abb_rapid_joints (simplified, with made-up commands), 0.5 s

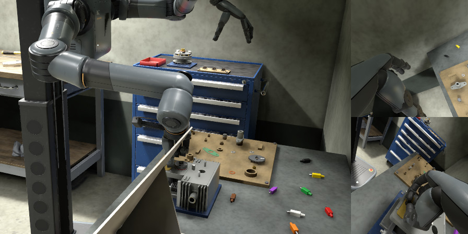R joints 9 72 -10 79 113 -88 -93, 446 -485 77, -1 5 -100, 7 100 5, 0, tips 17 35 108, 25 57 110, 6 44 75, -13 41 66. L joints 80 39 -57 104 55 -95 74, 606 -13 363, 0 0 -100, -100 0 0, 96, tips 17 13 122, 29 -106 123, 6 -107 125, -18 -107 121. Torso joints 745. Base. Camera 523 -1417 522, -7 95 -32, 99 9 4
T_ROB_R: MoveAbsJ [9.2,72.1,-10.2,78.6,113.1,-88.0,-93.0], v10, fine, tool0;
T_ROB_R: g_MoveTo 0.0;
T_ROB_R: Set_thumb [16.8,35.2,108.0];
T_ROB_R: Set_index [24.8,56.9,109.7];
T_ROB_R: Set_middle [5.6,44.2,74.7];
T_ROB_R: Set_ring [-13.1,40.5,66.4];
T_ROB_L: MoveAbsJ [80.4,39.0,-56.7,103.6,54.6,-95.2,73.6], v10, fine, tool0;
T_ROB_L: g_MoveTo 96.0;
T_ROB_L: Set_thumb [16.9,12.6,122.0];
T_ROB_L: Set_index [29.1,-106.0,123.5];
T_ROB_L: Set_middle [5.6,-106.9,124.6];
T_ROB_L: Set_ring [-18.0,-107.0,121.0];
Set_torso [745.1];
Set_base [0.0,0.0,0.0];

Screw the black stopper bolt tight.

T_ROB_R: MoveAbsJ [-5.8,76.8,-2.6,88.9,115.6,-67.7,-73.5], v150, fine, tool0;
T_ROB_R: Set_thumb [18.7,41.8,104.1];
T_ROB_R: Set_index [24.8,50.5,105.4];
T_ROB_R: Set_middle [5.6,44.3,70.8];
T_ROB_R: Set_ring [-13.2,40.6,62.7];
T_ROB_L: MoveAbsJ [80.3,39.1,-56.7,103.7,54.6,-95.0,73.6], v10, fine, tool0;
Set_torso [746.6];
